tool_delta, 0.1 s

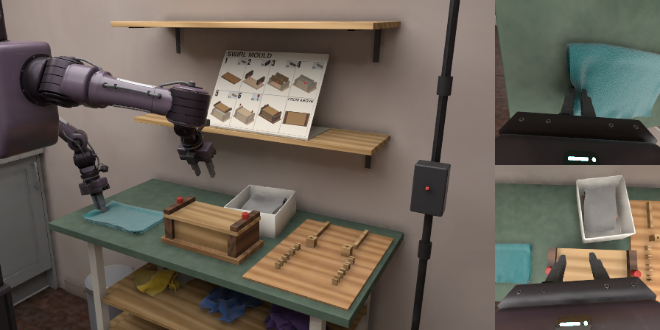R -142 493 1478, 22 88 41, 91 -4 -41, 44. L -564 711 1683, 27 96 -13, 86 -30 -42, 11. Base. Camera 1588, 0 30 95, 100 0 0

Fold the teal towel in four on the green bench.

R500500500 L500501502500500500495
